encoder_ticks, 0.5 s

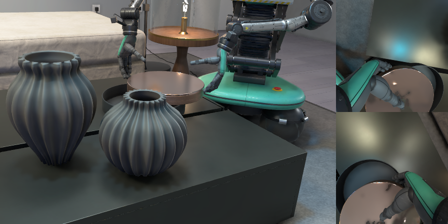R joints -1 58 5 91 66 -53 104, 457 -457 397, 37 64 -68, -12 -69 -71, 96, tips 15 -12 123, 21 106 124, 4 106 125, -12 107 121, -28 105 102. L joints 55 5 -73 80 21 -60 163, 489 -180 403, 20 -84 -51, -13 -54 83, 96, tips 15 13 123, 21 -105 124, 4 -106 125, -12 -107 121, -28 -104 102. Torso joints 24. Camera 1879 27 810, -90 -21 -37, -25 97 5
2040,2705,2100,3083,2795,1445,3232,96,15,-12,123,21,106,124,4,106,125,-12,107,121,-28,105,102,2678,2107,1222,2957,2290,1366,3902,96,15,13,123,21,-105,124,4,-106,125,-12,-107,121,-28,-104,102,24

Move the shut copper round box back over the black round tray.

2064,2684,2060,3100,2743,1448,3279,96,15,-12,123,22,105,124,4,107,126,-12,107,122,-28,105,102,2680,2053,1214,2886,2279,1383,3905,96,15,12,123,21,-105,124,4,-106,125,-12,-107,121,-28,-104,103,24
